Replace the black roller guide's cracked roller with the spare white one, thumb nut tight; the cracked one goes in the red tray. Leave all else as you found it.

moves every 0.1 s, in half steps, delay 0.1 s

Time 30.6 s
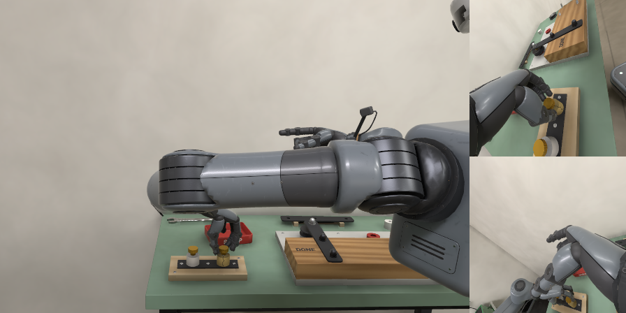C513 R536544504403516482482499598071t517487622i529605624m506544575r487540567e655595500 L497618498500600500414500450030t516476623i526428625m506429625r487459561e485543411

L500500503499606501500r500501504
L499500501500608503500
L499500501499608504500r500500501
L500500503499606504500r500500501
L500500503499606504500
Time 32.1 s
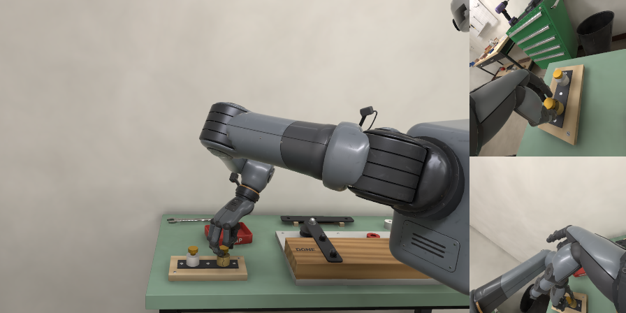C513 R536544505403516482482499598071t517487622i529605624m506544575r487540567e655594499 L497618500500600500580500560024t516474623i525433625m506433625r487460567e496525441

L500500500500552500500t500497501i500501500m500501500
L501500501500512500500t500501500i500502499m500501499
L500500500500476500500t502480493i499512496m500511495r500500499
L500500500500450500500t505461481i498522492m500520490r500500497
L500500500501432499500t506460479i498522491m500520490
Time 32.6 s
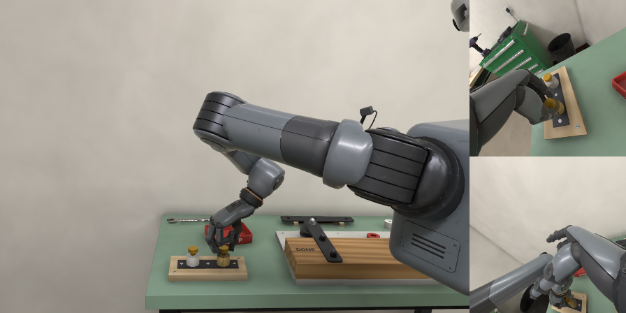C513 R536544505403516482482499598071t517487622i529605624m506544575r487540567e655594499 L497618500500600500589500545017t516470623i525436624m506437624r487460566e496524440

L499498501501414499500t507458477i498523490m500521489r500500497
L497498500500400497500t508457475i498525489m500522488r500500497
L497498500500394497500t507460479i498523491m500521490r500500497
L499498499501394499500t507465483i498520492m500518491r500500497
L499498499501394499500t506472488i499516495m500514494r500500497
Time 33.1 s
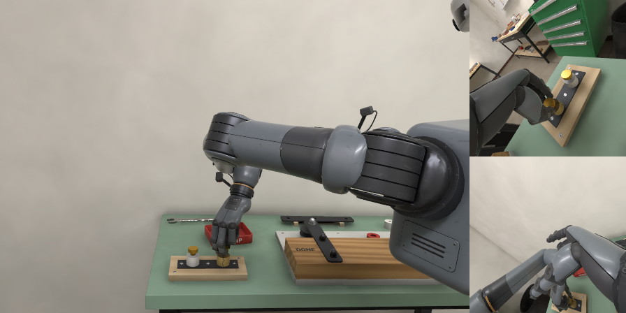C513 R536544505403516483482499598071t517487622i529605624m506544575r487540567e655594499 L497618500500600500521500598015t515469623i525436624m506437624r487460561e500536446

L497498497501394499500t505479492i499513496m500511495
L499498496501394499500t504485495i499509497m500508497r500499497
L499498496501394499500t503489497i499508498m500506498
L497498497501394499500e468514447
L497498497501394499500t502481494i499511497m500509497r500499499
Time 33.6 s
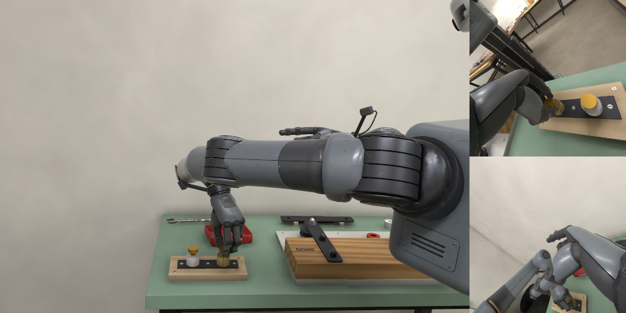C513 R536544505403516482482499598071t517487622i529605624m506544575r487540567e655594499 L497618500500600500436500577017t517471623i525436624m506437624r487459557e497543442

L499498496501394499500t504472489i499515495m500513494r500498499
L499498496501394499500t504468487i499517494m500515493
L499498496503394500500
L499496496503394500500
L501496496503394500500t505472488i499516494m500514493e478474397
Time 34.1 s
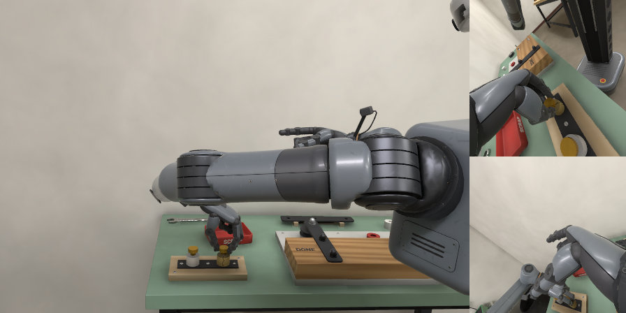C513 R536544505403516482482499598071t517487622i529605624m506544575r487540567e655594499 L497618499500600499401500486016t516469623i525436624m506437624r486457556e487545419

L501498496503394500500t505475490i499514495m500512494
L501496496504398499500t504479492i499512496m500511495
L503496497504406499500t502485495i499509497m500508497
L503496497503424500500t500495499i500504499m500503499
L504496499503446500500t499501500i500501500m500499500
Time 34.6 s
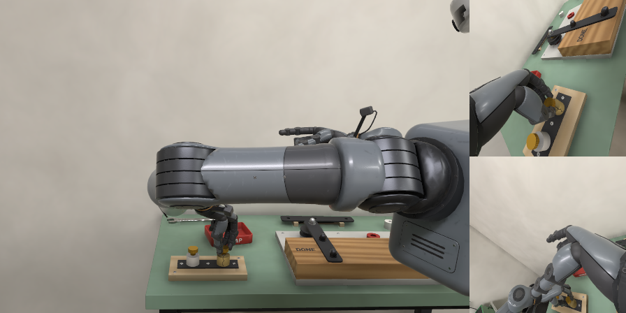C513 R536544505403516482482499598071t517487622i529605624m506544575r487540567e655594500 L497618499500600499457499410016t517469623i525435625m506437624r486457556e484536398

L503496500501472501500i500499500
L501496499500492500500t500501500m500499500
L501498499t500502500i500498500m500498500
Lt501505500i500496500m500496500r500501502
Li500495499m500495499r500501505
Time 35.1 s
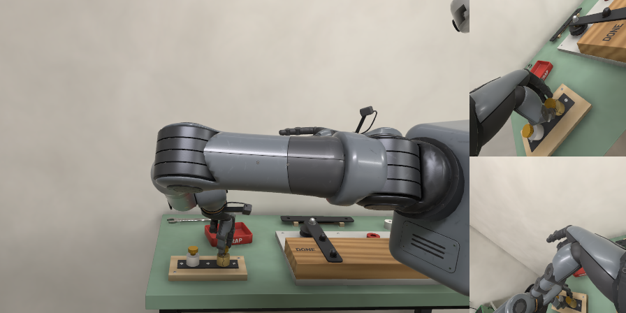C513 R536544505403516482482499598071t517487622i529605624m506544575r487540567e655594499 L497617499500600500481500402022t516472623i525433625m506434625r486457556e484530398

Li500497500m500497500r500501505
Li500499500r500501505
L503500500i500501500r500501505
Lr500501505
hold
